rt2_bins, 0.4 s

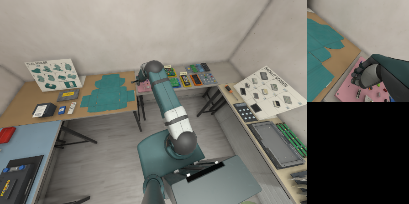R 748 61 890, 4 13 -99, 99 -12 2, 1, tips 16 38 125, 24 52 126, 7 55 126. Base. Camera 6 150 1684, 51 -18 -84, -32 -95 0

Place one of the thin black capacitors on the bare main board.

0 113 192 166 129 128 152 255 128 128 128 128 128 128 128 128 128 128 128 128
